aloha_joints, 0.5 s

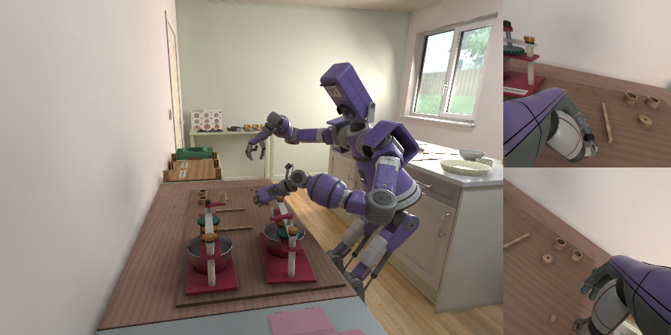R joints 100 56 -51 116 61 -92 49, 531 -222 193, 0 1 -100, 100 0 0, 38, tips 15 20 124, 24 73 125, 6 73 126, -10 40 66. L joints 73 50 -51 112 40 -50 89, 583 107 82, 20 -68 -71, -96 -29 0, 3, tips 16 -34 124, 16 -60 126, 6 -44 65, -10 -42 58. Torso joints 406. Base. Camera 800 1172 542, -17 -95 -28, -99 17 0
[1.269, 0.880, -0.882, 1.956, 0.707, -0.878, 1.548, 0.03, 0.016, -0.034, 0.124, 0.016, -0.060, 0.126, 0.006, -0.044, 0.065, -0.010, -0.042, 0.058, 1.741, 0.979, -0.893, 2.025, 1.060, -1.608, 0.858, 0.39, 0.015, 0.020, 0.124, 0.024, 0.073, 0.125, 0.006, 0.073, 0.126, -0.010, 0.040, 0.066, 0.406, 0.000, 0.000, 0.000]

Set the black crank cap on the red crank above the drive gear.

[1.479, 0.966, -0.855, 1.997, 0.950, -1.035, 1.377, 0.00, 0.016, -0.041, 0.122, 0.017, -0.052, 0.124, 0.006, -0.044, 0.066, -0.010, -0.042, 0.058, 1.742, 0.979, -0.892, 2.025, 1.060, -1.610, 0.858, 0.39, 0.015, 0.021, 0.125, 0.024, 0.073, 0.125, 0.006, 0.073, 0.126, -0.010, 0.041, 0.065, 0.405, 0.000, 0.000, 0.000]
